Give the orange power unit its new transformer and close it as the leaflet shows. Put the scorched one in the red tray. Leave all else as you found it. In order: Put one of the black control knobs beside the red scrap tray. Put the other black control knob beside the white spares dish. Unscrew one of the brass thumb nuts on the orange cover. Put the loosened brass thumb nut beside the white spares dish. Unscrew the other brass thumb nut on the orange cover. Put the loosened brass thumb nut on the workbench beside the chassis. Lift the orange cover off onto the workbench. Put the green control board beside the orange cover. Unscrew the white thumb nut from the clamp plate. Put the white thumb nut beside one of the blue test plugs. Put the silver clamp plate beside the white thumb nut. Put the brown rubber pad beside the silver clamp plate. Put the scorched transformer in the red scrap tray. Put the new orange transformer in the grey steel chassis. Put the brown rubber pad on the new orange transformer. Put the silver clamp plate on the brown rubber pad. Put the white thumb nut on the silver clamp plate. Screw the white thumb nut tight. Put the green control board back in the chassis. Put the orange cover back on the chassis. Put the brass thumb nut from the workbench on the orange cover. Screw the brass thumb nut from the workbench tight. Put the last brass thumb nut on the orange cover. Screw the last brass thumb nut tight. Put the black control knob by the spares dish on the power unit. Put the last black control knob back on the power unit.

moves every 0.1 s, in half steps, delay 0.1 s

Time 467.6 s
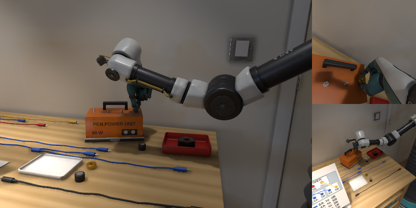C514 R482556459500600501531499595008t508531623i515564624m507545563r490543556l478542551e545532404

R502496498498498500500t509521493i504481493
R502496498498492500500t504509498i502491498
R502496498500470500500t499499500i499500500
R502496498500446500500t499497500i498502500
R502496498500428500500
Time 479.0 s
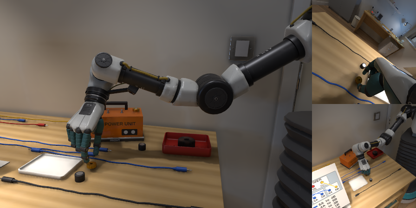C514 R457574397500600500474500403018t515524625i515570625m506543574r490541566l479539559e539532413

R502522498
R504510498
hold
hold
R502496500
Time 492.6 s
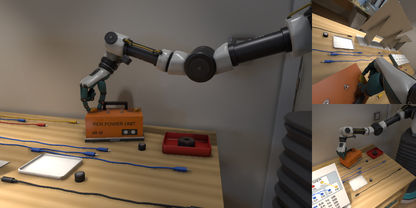C514 R445555454500600500419500442012t515527624i515566625m506543574r490540566l479539559e535514439

R504496500500534500500t501507498i501492497m500500499r500500499l500500499
R504498498500560500500t501512496i502486495m500500497r500500497l500500497
R506498498500582500500t502514496i503484495
R506496498500596500500t502514496i502484495m500500497r500500497l501501497
R504496496500606500500m500500497r500500497
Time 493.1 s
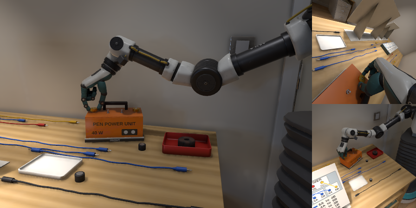C514 R445555455500600500403500474009t514530624i516565625m506543572r490540563l479539557e541525438

R504496496500612500500m500500497l501501498
R504496496500614500500m500500497r500500497l500500498
R502498496500612500500
R502498496502608498500m500500497r500501497l500500498
R502498496502600498500
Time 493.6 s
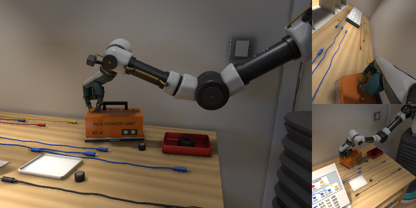C514 R445555454499600499420500561009t515530624i515565625m506543567r491540559l479540554e540531424

R504496496502588498500m500500497r499501498l500501498
R504496498502556500500
R504496498500524500500
R504496498500506500500m500501499r500502499l500501499
hold
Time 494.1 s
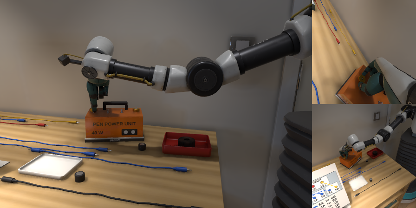C514 R445555454499600500468499595009t514530624i515565625m506543564r490541557l478541551e532520415

hold
R504496496500498498500t501507498i501492498
R504496496500490500500t500499500i500499500m500499500r500499500
R504496496500462500500t500498500i500502500
R502498498500430500500t500498500
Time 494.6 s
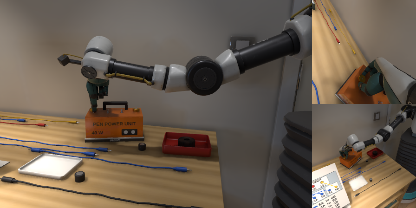C514 R445555454500600500466500594011t514529624i515566625m506544563r490543556l478542551e532520415

R502496500500406500500
R502496500500392500500
R504494500500386500500
R504494500500386502500
R502494500498388502500
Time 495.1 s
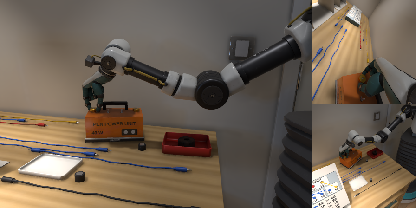C514 R445555454501600500411500545013t514527624i515568625m507543563r490542556l478542551e541531427

R502494498498390502500
R502492498498404500500
R504492500498418502500
R504494502498430500500
R504496500500444500500
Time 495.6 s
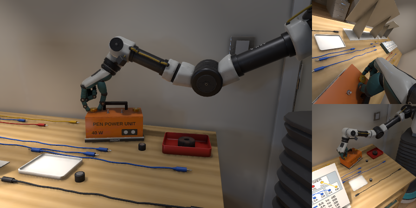C514 R445555454500600500407500463013t514527624i515567625m507543563r490542556l478542551e540522438

R504494498500468500500
hold
Rt500499500m500500501r500500501l500499501
hold
hold
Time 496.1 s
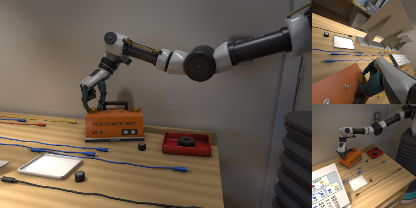C514 R445555455500600500419500441013t514527624i515567625m506543563r490542556l478542551e535513438

Ri500499500
Rt501503501i501491501m500500510r500498509l501498508
R504494498500502502500i500495500
R504496498500506502500t500504500i500501499
R506498500500506500500i501493498
R504496500500518500500t501509497i502486497m500500499r500501499l500500499
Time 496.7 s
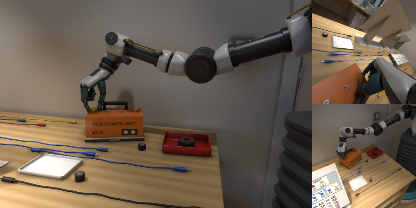C514 R445555455500600500418500443011t515529625i515567626m507543574r490540566l479539559e536514439

R504494498500542500500t502513496i503480495m500500497r500500497l501500497
R506496498500566500500t502515496i503479494m500500497
R506496498500586500500i503481494m500500497r500500497l501501497
R506496498500598500500t502515496m500500497r500500497
R504496496500608500500m500500497r500500497l500500498
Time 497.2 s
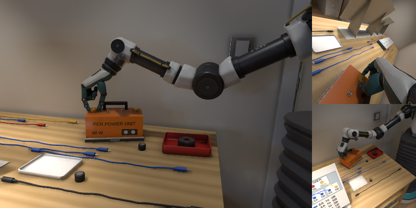C514 R445555455500600500401500486009t515530624i516565626m507543570r490540562l479540556e542526438

R504498496500612500500m500500497r500500497l500500498
R504498496500614500500
R504498496500614498500m500500497r500501497l500501498
R504496496502608498500
R502496496502598498500
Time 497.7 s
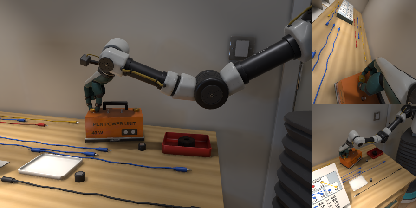C514 R445555455499600499430500571010t515529624i516564626m507544565r491540558l479540553e540530423

R504496496502580498500t502515495m500501498r499501499l500501499
R504496496502546500500
R504496496502518500500
Rt503516495m500501499r500502499
hold
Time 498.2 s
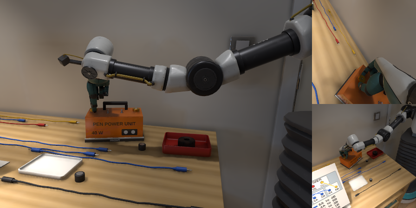C514 R445555455499600501469499595010t515529624i516564626m507545563r490542557l478542552e532520415

Rt502514496i501484495
R504496496500498500500t500506499i500493499r500499500
R504496496498494500500t500499500i501501500m500499501
R504496496498468500500t500497500i501502500
R502496496500436500500t500495500i501503499
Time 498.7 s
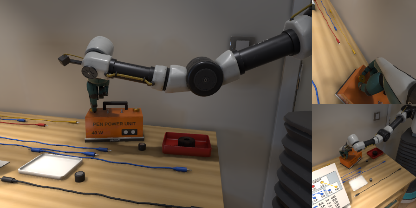C514 R445555454499600500465500594012t515528624i516566627m507545563r490542556l478542551e532520415

R502498498500410500500t500496500
R502496500500396500500t500499500
R504494502500388500500
R504494500500386502500i500501500r500500501
R502494500500388502500i499501500m500499505r500499504l500498504
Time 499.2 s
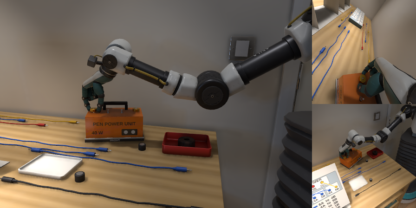C514 R445555454501600500409500540017t515525624i517569626m507544563r490542556l478542551e541531426

R502494500500390502500i499500500m500500506l500499503
R502492500498400502500m500499507r500499506l501498503
R502492500498414502500i499499500m499500506l501498503
R502494502498428500500m500500502r500500504
R504494500500442500500m500500502r500500502l500500502
